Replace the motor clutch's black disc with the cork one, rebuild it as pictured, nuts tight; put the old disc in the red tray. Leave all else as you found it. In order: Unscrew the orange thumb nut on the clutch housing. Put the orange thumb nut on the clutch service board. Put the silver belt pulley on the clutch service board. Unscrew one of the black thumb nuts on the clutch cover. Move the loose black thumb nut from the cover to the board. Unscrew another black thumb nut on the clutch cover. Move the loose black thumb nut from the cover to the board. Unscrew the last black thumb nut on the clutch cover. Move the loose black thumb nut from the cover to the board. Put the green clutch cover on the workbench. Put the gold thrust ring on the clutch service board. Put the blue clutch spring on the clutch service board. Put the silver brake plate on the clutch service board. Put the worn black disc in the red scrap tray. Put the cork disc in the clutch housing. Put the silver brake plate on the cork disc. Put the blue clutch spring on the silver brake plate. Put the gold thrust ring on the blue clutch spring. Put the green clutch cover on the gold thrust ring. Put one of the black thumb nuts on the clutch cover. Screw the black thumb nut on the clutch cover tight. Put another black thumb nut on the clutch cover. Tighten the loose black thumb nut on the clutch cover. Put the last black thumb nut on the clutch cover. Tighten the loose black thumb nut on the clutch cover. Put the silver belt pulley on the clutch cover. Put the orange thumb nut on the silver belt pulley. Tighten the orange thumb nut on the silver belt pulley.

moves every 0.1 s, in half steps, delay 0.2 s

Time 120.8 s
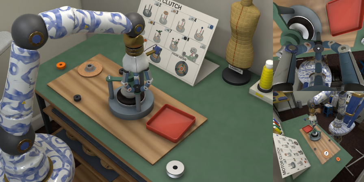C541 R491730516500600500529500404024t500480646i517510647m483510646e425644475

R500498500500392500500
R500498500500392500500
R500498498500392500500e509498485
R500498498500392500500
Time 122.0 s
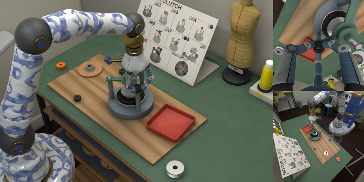C541 R491730516500600500535500594024t500480647i517510647m482510646e429644469

R500498500500392500500
R500498500500392500500
R500498500500392500500
R500498500500392500500
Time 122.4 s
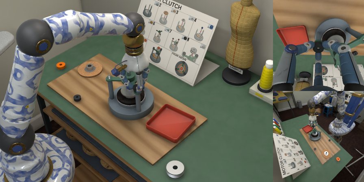C541 R491730516500600500455500589024t500480647i517510647m482510646e430645468

R500498500500392500500
R500498500502392500500t500507497i491494496m509495496
R500498500502392500500t500502499i497498499m503498499
R500498500500400500500t500499500i500501500m499500500
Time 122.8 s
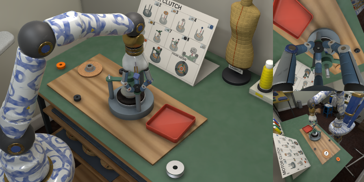C541 R491730516500600500401500517024t500480647i517510647m482510646e431645466

R500500500500440500500t500499500i501501500m499501500
R500500500500490500500t500498500i501501500m499501500
R500500500500544500500t500498500i502501500m498501500
R500500500500588500500t500495500i505502500m496503500
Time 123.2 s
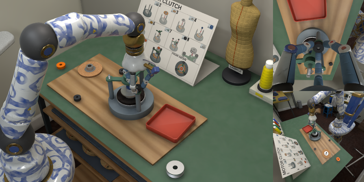C541 R491730516500600500404500470028t500478647i519511647m481511647e432645465

R500500500500604500500
R500498500500608500500
R500500500500608500500
R500500500500608500500
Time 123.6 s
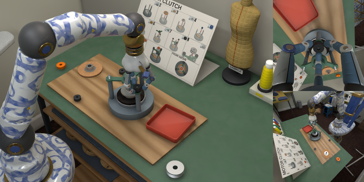C541 R491730516500600500410500544037t500473647i523513647m477513647e430645467

R500500500500608502500
R500500500500608502500
R500500500500608500500
R500498500500606500500
